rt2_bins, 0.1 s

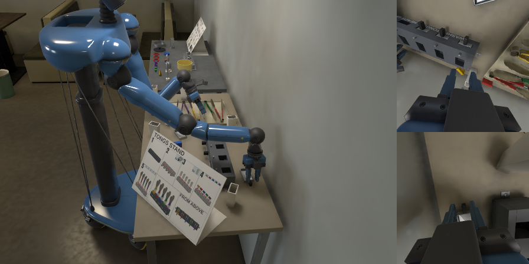R 681 -453 54, 2 -21 -98, -100 -9 0, 33. L 489 -9 165, 49 -27 -83, 4 96 -29, 33. Base. Camera 299 -1364 992, 10 81 -58, 99 -10 4

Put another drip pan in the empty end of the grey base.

0 128 128 128 128 128 128 165 128 128 128 128 128 128 165 128 128 128
